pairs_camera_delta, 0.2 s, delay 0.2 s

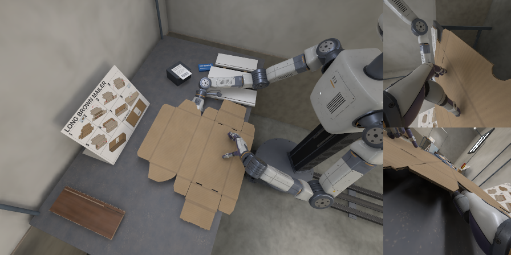R 24 -41 1193, -15 78 61, -36 54 -76, 29, tips 56 104 74, 27 144 97, 5 151 105, -18 145 97, -40 123 85. L 190 100 1032, -68 4 73, -40 81 -42, 96, tips 15 12 123, 21 -104 125, 5 -106 126, -13 -107 122, -28 -104 102. Base. Camera 982, 0 -50 -86

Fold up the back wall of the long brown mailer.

R: position x=+0 y=+0 z=+0 grip=-1 thumb thumb_x=-1 thumb_y=+0 thumb_z=+0 index index_x=+0 index_y=+0 index_z=+0 middle middle_x=+0 middle_y=+4 middle_z=-5 ring ring_x=+0 ring_y=-1 ring_z=+0 little little_x=+0 little_y=+0 little_z=+0 | L: position x=+0 y=-4 z=+32 rotation rx=+0.9 ry=-1.8 rz=+1.3 thumb thumb_x=+0 thumb_y=+0 thumb_z=+0 index index_x=+0 index_y=-2 index_z=+0 middle middle_x=-1 middle_y=+0 middle_z=+0
